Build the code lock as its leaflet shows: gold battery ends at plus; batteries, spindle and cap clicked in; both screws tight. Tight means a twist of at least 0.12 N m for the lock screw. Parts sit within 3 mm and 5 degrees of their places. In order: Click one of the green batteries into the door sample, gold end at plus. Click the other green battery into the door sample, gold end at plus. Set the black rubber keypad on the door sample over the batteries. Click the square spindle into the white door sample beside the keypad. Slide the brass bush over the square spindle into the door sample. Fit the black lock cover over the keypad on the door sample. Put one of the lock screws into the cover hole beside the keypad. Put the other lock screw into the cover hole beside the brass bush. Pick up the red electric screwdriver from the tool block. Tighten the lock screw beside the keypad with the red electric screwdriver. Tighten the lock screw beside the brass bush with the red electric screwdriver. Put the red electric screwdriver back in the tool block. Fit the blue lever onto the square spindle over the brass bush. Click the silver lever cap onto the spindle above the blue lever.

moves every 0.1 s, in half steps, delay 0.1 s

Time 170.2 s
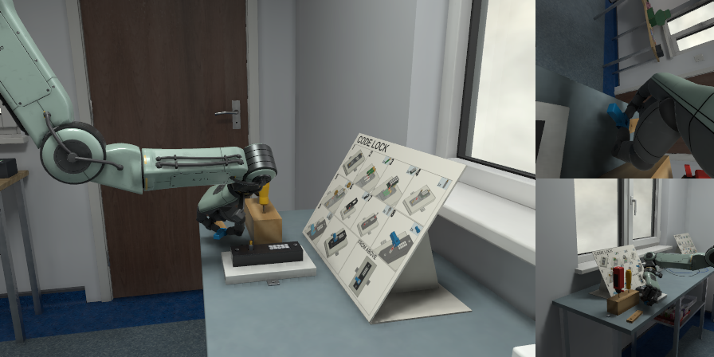C514 R474588487514588545411492544010t523536628i523575631m508554576r486552568e417526424

R507482473494556511500i501493496
R507482473496556512500t500506498i501492496
R509482472496558512500t500507498i502491496
R510484473494558511500i502491495
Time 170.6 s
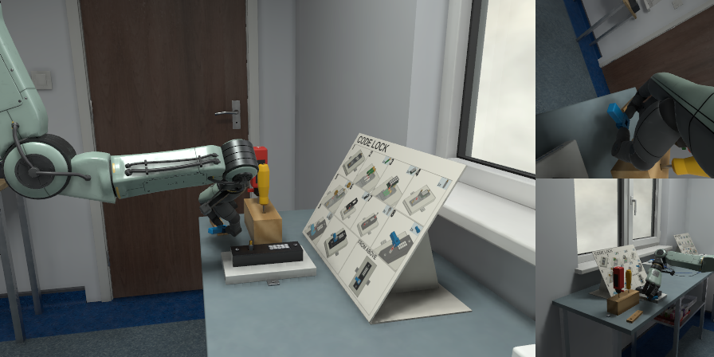C514 R477584480523592533439487578009t523536628i524575631m508554576r486552568e405530417

R510484473494556511500t500508497i502490495
R513484472496556509500
R513486472497558508500
R512486474495558506500
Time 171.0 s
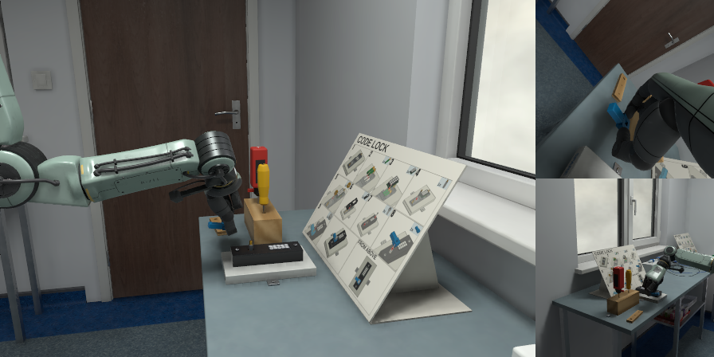C514 R479581474526595518479487597009t522536628i524574630m508554576r486552568e394533414

R513486472494558505500
R515486473494558505500
R515486473493558502500
R516488472492558501500
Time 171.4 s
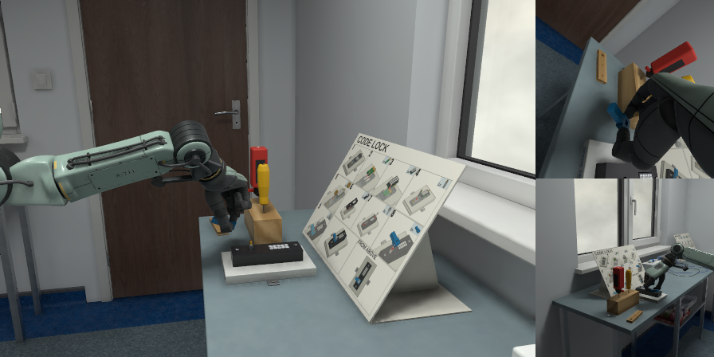C514 R482578467526597503524491597009t522536628i524574630m508554576r486552568e384534411

R515488473492558501500
R516488475490558500500
R519490474487558498500
R519492474485556497500
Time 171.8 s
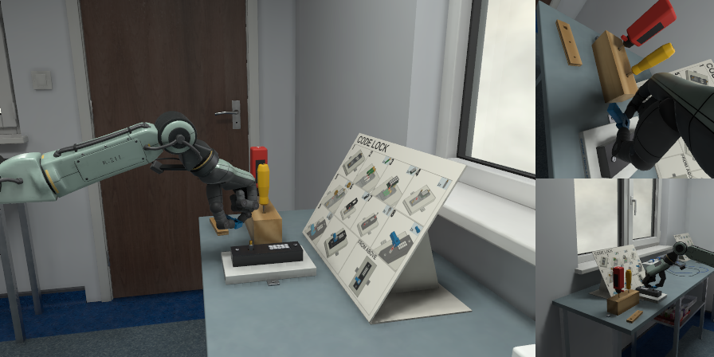C514 R486575460522596485563497577009t522536628i524574630m508554576r486552568e379534410

R518494476484556495500
R518496476479556495500
R518496476478554493500
R517498477477552491500
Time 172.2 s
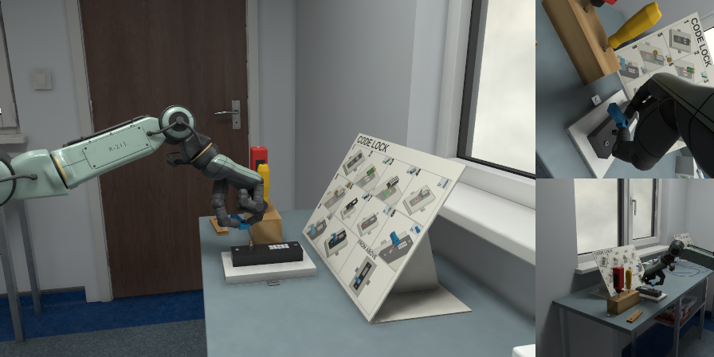C514 R490573453515593465590502544009t522536628i524574630m508554576r486552568e383534412

R516502482478546489500
R515504483480540490500
R511508486483530493500
R507510490486520495500
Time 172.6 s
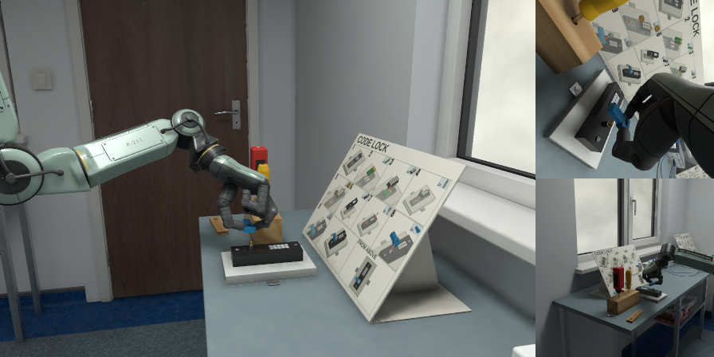C514 R493573448507586449599499512009t522536628i524574630m508554576r486552568e390533418

R504514495491512498500t501507498i501492496
R500516500497504500500i501491496
R500512500t501505499i501493497
Rt500503499i501495498
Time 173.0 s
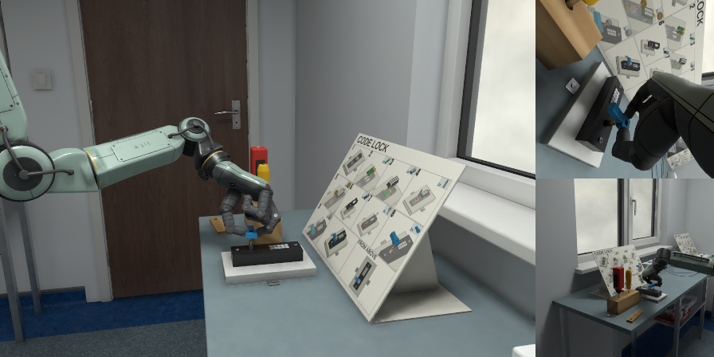C514 R493576447504583444600498505009t523536628i524574630m508554576r486552568e393533421

hold
Rm500500501
Rr500499500
R498500499503498500500
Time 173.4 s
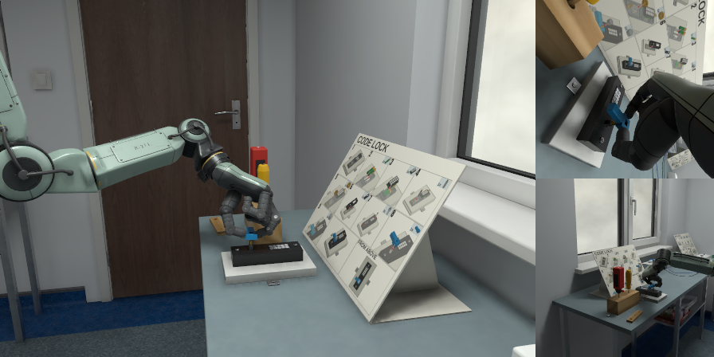C514 R493577447504583444600498505009t523536629i524574630m508554576r486552568e393533421

R498502499504494498500
R498506499504494498500
R498510499504496498500
R500512500
